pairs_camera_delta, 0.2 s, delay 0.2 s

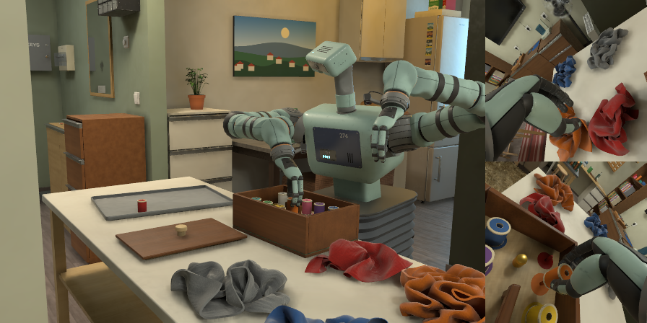R 134 104 1278, 0 99 16, 25 16 -96, 21, tips 13 23 104, 18 56 105, 4 57 105. L 315 -13 1112, -1 98 18, 49 -15 86, 21, tips 12 -23 104, 18 -56 105, 3 -56 105. Base. Camera 442, 0 -98 -17

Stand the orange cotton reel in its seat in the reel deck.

R: position x=-1 y=+13 z=+3 rotation rx=+0.0 ry=+0.1 rz=-0.2 grip=-14 thumb thumb_x=+1 thumb_y=+14 thumb_z=-4 index index_x=+0 index_y=-9 index_z=-3 middle middle_x=+0 middle_y=-4 middle_z=-2 | L: position x=+0 y=+0 z=+0 rotation rx=+0.0 ry=+0.0 rz=-0.1 grip=+1 thumb thumb_x=+0 thumb_y=+0 thumb_z=+0 | base forward=+0 left=+0 turn_left=+0.0
